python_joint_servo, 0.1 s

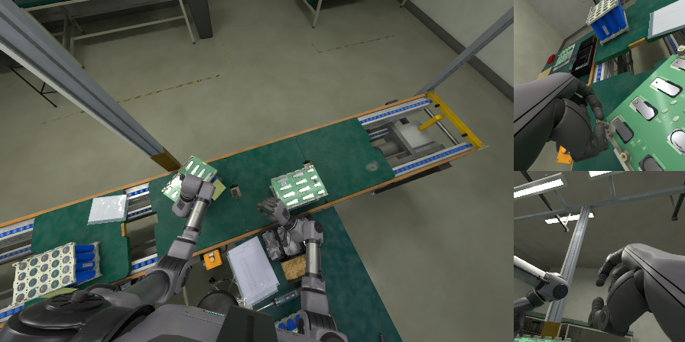R joints -11 -3 85 115 -75 -94, 335 35 1106, 18 95 -24, 37 16 92, 7, tips 16 31 108, 22 62 109, 5 43 74, -11 40 66, -27 38 59. L joints -2 4 81 -16 -111 145, 279 383 961, -1 0 -100, 84 -54 -1, 0, tips 15 -37 109, 21 -54 110, 5 -43 74, -11 -40 66, -27 -37 59. Torso joints 742. Base. Camera 215 11 1829, 36 7 -93, 20 -98 0
right.servo_j([-0.196, -0.056, 1.482, 2.001, -1.314, -1.645])
right.gripper.move(0.007)
right.move_thumb(0.016, 0.031, 0.108)
right.move_index(0.022, 0.062, 0.109)
right.move_middle(0.005, 0.043, 0.074)
right.move_ring(-0.011, 0.040, 0.066)
right.move_little(-0.027, 0.038, 0.059)
left.servo_j([-0.035, 0.078, 1.421, -0.282, -1.933, 2.531])
left.gripper.move(0.000)
left.move_thumb(0.015, -0.037, 0.109)
left.move_index(0.021, -0.054, 0.110)
left.move_middle(0.005, -0.043, 0.074)
left.move_ring(-0.011, -0.040, 0.066)
left.move_little(-0.027, -0.037, 0.059)
torso.move(0.742)
base.move(0.000, 0.000, 0.000)

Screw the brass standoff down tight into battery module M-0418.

right.move_thumb(0.016, 0.031, 0.109)
right.move_index(0.022, 0.063, 0.109)
right.move_middle(0.005, 0.044, 0.073)
right.move_little(-0.027, 0.037, 0.059)
left.move_thumb(0.016, -0.035, 0.108)
left.move_index(0.021, -0.051, 0.110)
